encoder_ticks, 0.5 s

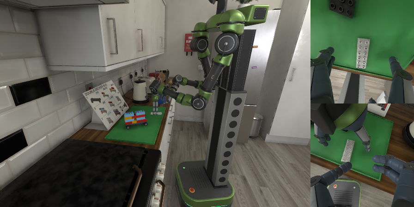R joints -6 -32 137 35 -73 68, 393 -140 1005, 67 -3 -74, 16 -97 18, 43, tips 0 -31 130, 12 30 131, -12 29 131. L joints -32 12 96 35 -87 122, 458 -88 957, 0 0 -100, -8 -100 0, 126, tips 0 75 146, 12 -73 147, -12 -74 147. Torso joints 729. Base. Camera 557 1092 1460, -8 -93 -35, -100 9 0
1977,1684,3604,2451,1214,2819,43,0,-31,130,12,30,131,-12,29,131,1686,2180,3143,2445,1055,3438,126,0,75,146,12,-73,147,-12,-74,147,729,0,0,2048

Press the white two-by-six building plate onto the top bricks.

1977,1684,3604,2451,1214,2819,44,0,-31,130,12,30,131,-12,30,130,1687,2180,3140,2445,1058,3436,87,0,52,146,12,-50,147,-12,-50,147,729,0,0,2048
